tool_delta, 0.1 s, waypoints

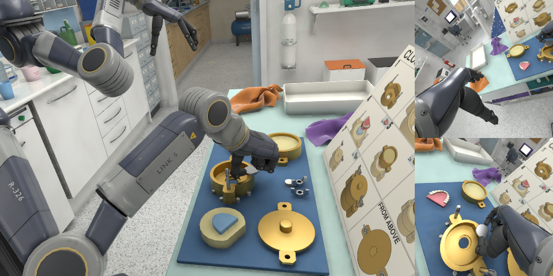R 58 393 546, -6 99 14, 91 0 42, 18, tips 17 23 107, 18 67 107, 6 44 64, -10 43 57, -22 42 52. L -115 171 866, 0 100 0, -100 0 -7, 96, tips 15 12 123, 21 -106 124, 4 -106 125, -13 -107 122, -28 -104 102. Base. Camera 433, -5 47 88, 99 11 0

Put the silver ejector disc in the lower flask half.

R500500500500500500485t500502499i501495498m500500500r500500500l500500500 L500500500500500499500 B500500500
